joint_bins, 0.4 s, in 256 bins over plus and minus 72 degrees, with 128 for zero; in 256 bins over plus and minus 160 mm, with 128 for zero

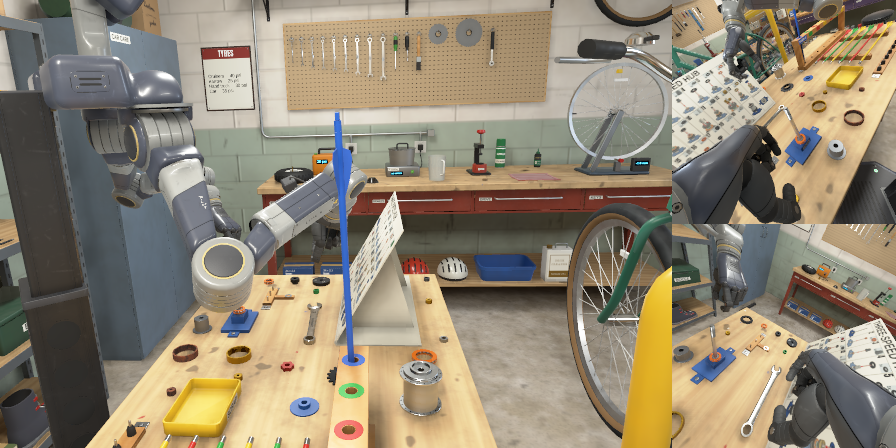R joints 84 51 -76 103 89 -91 -37, 370 -252 1049, -22 15 -97, 55 83 0, 23, tips 16 21 107, 16 73 108, 6 44 74, -10 40 66, -22 39 60. L joints 69 50 -114 126 61 -62 -3, 254 35 999, -23 -9 -97, -38 92 0, 27, tips 16 -18 107, 16 -76 107, 6 -44 74, -10 -40 66, -21 -39 60. Torso joints 710. Base. Camera -156 -1100 1393, 55 79 -26, 82 -58 -3

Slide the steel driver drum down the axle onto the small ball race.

128 128 128 128 128 128 128 61 128 128 128 128 128 128 128 128 128 128 128 128 128 128 128 113 115 111 112 120 137 119 74 128 128 128 128 128 128 128 128 128 128 128 128 128 128 128 128 128 128 128
